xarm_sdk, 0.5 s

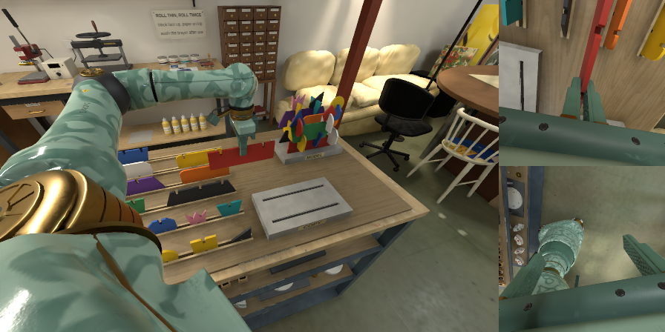R 354 -289 293, 0 0 -100, 0 -100 0, 110. L 447 433 155, 1 1 -100, 45 89 2, 6. Base. Head 46 41. Camera 119 61 520, 52 54 -66, 72 -69 0
right.set_servo_cartesian([353.8, -289.3, 292.9, 180.0, 0.0, 0.0])
right.set_gripper_position(850)
left.set_servo_cartesian([447.4, 433.0, 154.8, 179.0, 0.2, 153.5])
left.set_gripper_position(44)
base.move(0.0, 0.0, 0.0)
head.move(46.0, 40.9)

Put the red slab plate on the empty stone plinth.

right.set_servo_cartesian([353.8, -289.6, 292.7, 180.0, 0.0, 0.0])
left.set_servo_cartesian([465.1, 294.9, 146.9, 179.5, 0.3, 153.4])
left.set_gripper_position(1)
